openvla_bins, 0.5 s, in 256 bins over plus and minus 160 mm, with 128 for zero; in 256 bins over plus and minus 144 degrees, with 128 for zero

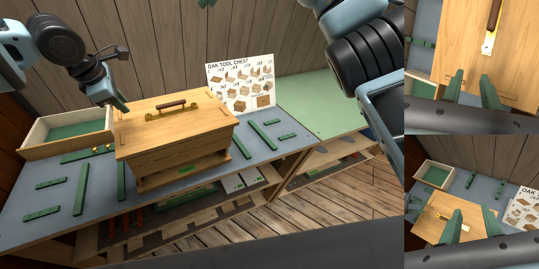R 16 -351 416, -57 24 78, 56 -59 59, 34. L -238 -91 480, 13 39 91, 38 83 -41, 30. Base. Head -8 45. Camera 578, 0 -71 -71

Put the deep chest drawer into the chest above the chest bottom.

128 128 128 128 128 128 79 128 128 128 128 128 128 69 215 147 128 128 128
